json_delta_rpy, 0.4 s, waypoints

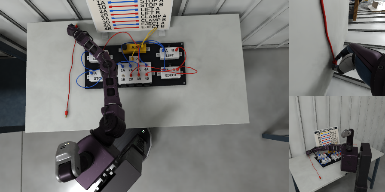R 690 -409 860, 44 -56 -70, 78 62 0, 4, tips 13 28 103, 13 51 105, 6 36 57, -8 34 51, -18 33 46. Base. Camera -15 -287 2113, 8 -7 -99, -74 -67 -1

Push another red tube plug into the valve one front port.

{"arm": {"position": {"x": -4.3, "y": 0.4, "z": 13.9}, "grip": 0.01, "thumb": {"thumb_x": 1.0, "thumb_y": 8.0, "thumb_z": -1.8}, "index": {"index_x": 1.1, "index_y": -8.1, "index_z": -3.0}, "middle": {"middle_x": 0.0, "middle_y": 1.3, "middle_z": -2.9}, "ring": {"ring_x": 0.0, "ring_y": 1.1, "ring_z": -2.3}, "little": {"little_x": 0.0, "little_y": 1.0, "little_z": -2.3}}, "base": {"forward": -0.1, "left": -0.1, "turn_left": 0.0}}
